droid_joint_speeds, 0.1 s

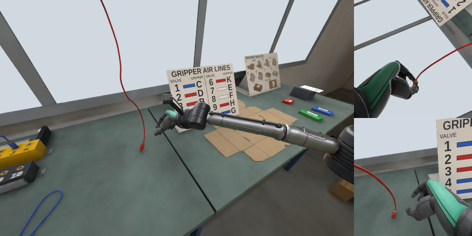R joints 93 36 -88 101 52 -40 94, 594 56 87, 0 66 -75, 100 0 1, 17, tips 15 25 124, 15 69 125, 6 43 74, -10 40 66, -21 39 60. L joints 147 35 -92 89 59 -80 -15, 618 187 521, 61 72 -34, -76 65 0, 3, tips 15 -34 124, 16 -59 126, 7 -45 64, -10 -43 57, -21 -41 52. Torso joints 170. Base. Camera 191 -4 429, 81 -4 -58, -4 -100 1

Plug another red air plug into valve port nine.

[0.00, 0.00, 0.00, 0.00, 0.00, 0.00, 0.00, 0.82, 0.000, 0.000, 0.000, 0.000, 0.000, 0.000, 0.000, 0.000, 0.000, 0.000, 0.000, 0.000, 0.000, 0.000, 0.000, 0.00, 0.00, 0.00, 0.00, 0.00, 0.00, 0.00, 1.00, 0.000, 0.000, 0.000, 0.000, 0.000, 0.000, 0.000, 0.000, 0.000, 0.000, 0.000, 0.000, 0.000, 0.000, 0.000, 0.000, 0.000, 0.000, 0.00]
